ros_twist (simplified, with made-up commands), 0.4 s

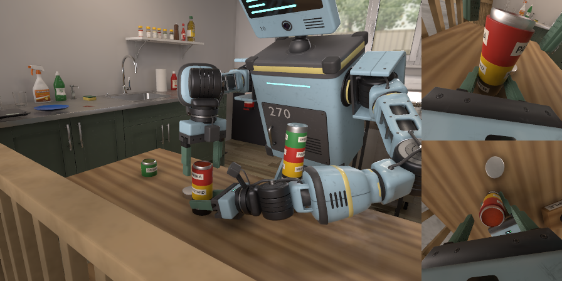R 578 39 976, 2 -1 -100, -100 7 -2, 83. L 576 37 882, 23 -93 -29, -97 -24 1, 53. Base. Camera 1002 526 1236, -65 -70 -28, -74 68 2

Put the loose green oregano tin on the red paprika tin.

right_twist: {linear: {x: -0.011, y: -0.113, z: 0.050}, angular: {x: 0.11, y: -0.45, z: 1.12}}
right_gripper: {position: 0.083}
left_twist: {linear: {x: 0.000, y: 0.000, z: 0.000}, angular: {x: 0.00, y: 0.00, z: 0.00}}
left_gripper: {position: 0.041}
cmd_vel: {linear: {x: 0.000, y: 0.000}, angular: {z: 0.000}}
